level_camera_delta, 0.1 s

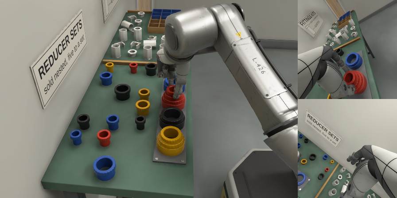R 88 154 784, 0 100 0, -100 0 2, 104, tips 9 -10 133, 25 112 135, 7 113 135, -11 113 131. L 64 408 579, 0 100 0, 22 0 -98, 22, tips 14 -25 134, 16 -77 136, 7 -49 68, -11 -47 60. Camera 469, 0 61 79, 100 0 0

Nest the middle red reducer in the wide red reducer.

R500500500500500500500 L500500500500500500505t499504500i500496500m500500500r500500500
